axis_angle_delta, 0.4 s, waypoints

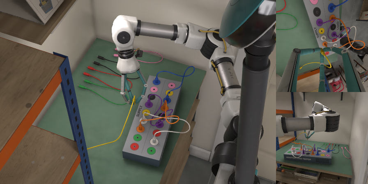R 492 -296 172, -24 26 -94, -73 59 35, 8, tips 0 -11 197, 9 5 197, -8 5 197. Base. Camera 89 587 1486, 24 -56 -79, -92 -39 -1

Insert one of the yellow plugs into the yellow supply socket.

position: -3.6 -4.1 -5.9; rotation: 0.19 0.92 -0.33 4.6; gripper: 0.8; thumb: 0.0 1.4 -0.5; index: -2.2 -1.1 -1.0; middle: 2.2 -1.0 -1.0
base: 0.0 0.0 0.0
